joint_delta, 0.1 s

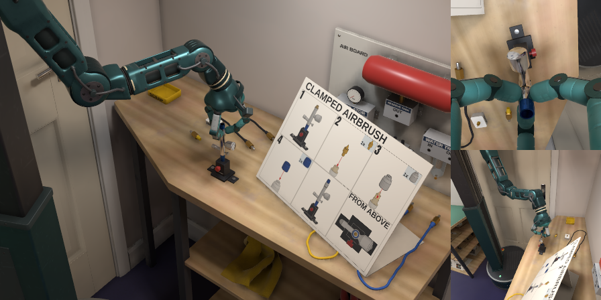R joints 51 18 79 -12 -62 -160, 353 -365 141, -3 6 -100, -37 93 7, 11, tips 0 -14 136, 12 7 136, -12 7 136. Torso joints 839. Camera -934 -701 1171, 75 19 -63, 24 -97 -1

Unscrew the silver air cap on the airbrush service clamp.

R499500499496499506489t500505497i493495495m506495495
